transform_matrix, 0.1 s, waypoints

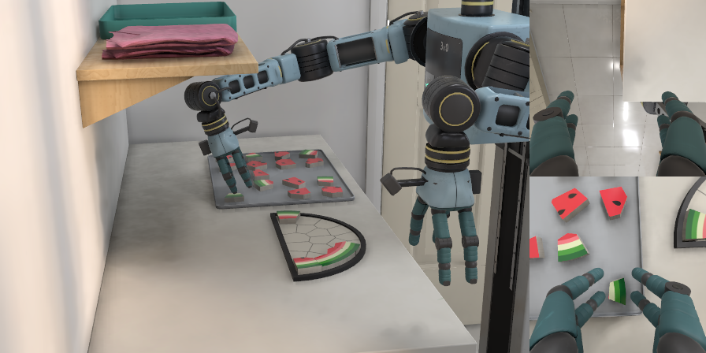R 512 -217 49, -35 1 -94, 3 100 0, 36, tips 19 -26 131, 19 26 131, -19 26 131, -19 -26 131. L 281 480 162, 0 0 -100, 0 -100 0, 112, tips 19 66 131, 19 -66 131, -19 -66 131, -19 66 131. Base. Camera 637 1389 602, -11 -94 -32, -99 12 -2
right matrix: -0.938 0.033 -0.346 0.512 0.031 0.999 0.013 -0.217 0.346 0.001 -0.938 0.049; gripper: 0.036; thumb: 0.019 -0.026 0.131; index: 0.019 0.026 0.131; middle: -0.019 0.026 0.131; ring: -0.019 -0.026 0.131
left matrix: 1.000 0.000 -0.002 0.281 0.000 -1.000 -0.002 0.480 -0.002 0.002 -1.000 0.162; gripper: 0.112; thumb: 0.019 0.066 0.131; index: 0.019 -0.066 0.131; middle: -0.019 -0.066 0.131; ring: -0.019 0.066 0.131
base: 0.000 0.000 0.000

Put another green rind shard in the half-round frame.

right matrix: -0.938 0.032 -0.345 0.511 0.029 0.999 0.012 -0.218 0.346 0.001 -0.938 0.043; gripper: 0.035; index: 0.019 0.027 0.131
left matrix: 1.000 0.000 -0.001 0.281 0.000 -1.000 -0.001 0.480 -0.001 0.001 -1.000 0.162
base: 0.000 0.001 0.001
